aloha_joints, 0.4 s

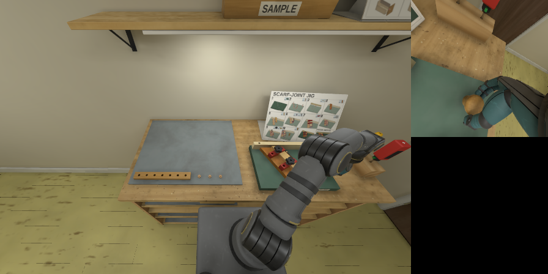R joints 37 47 -32 71 19 64 51, 343 -425 950, 23 44 -87, -42 -76 -50, 44, tips 13 10 105, 21 67 105, 6 66 105. Torso joints 574. Base. Head 0 49. Camera 18 158 1544, 66 0 -75, 0 -100 0
[0.651, 0.829, -0.566, 1.236, 0.331, 1.118, 0.883, 0.54, 0.013, 0.010, 0.105, 0.021, 0.067, 0.105, 0.006, 0.066, 0.105, 0.574, 0.000, 0.000, 0.000, 0.000, 0.849]

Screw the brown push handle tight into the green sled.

[0.838, 0.844, -0.284, 1.116, 0.243, 1.086, -0.171, 0.54, 0.013, 0.011, 0.105, 0.020, 0.067, 0.105, 0.005, 0.067, 0.105, 0.574, 0.000, 0.000, 0.000, 0.000, 0.849]
